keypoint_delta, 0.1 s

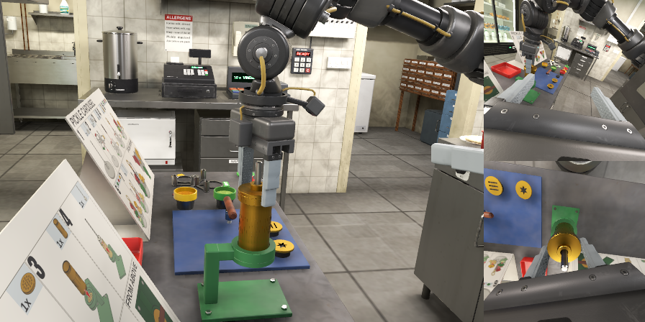R 35 231 612, 0 100 0, 50 0 -87, 58. L 267 102 436, -37 15 92, 92 -8 39, 110. Camera 431, 2 29 96, 100 -5 0

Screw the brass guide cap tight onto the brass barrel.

R501500500510500495488500507 L500500500
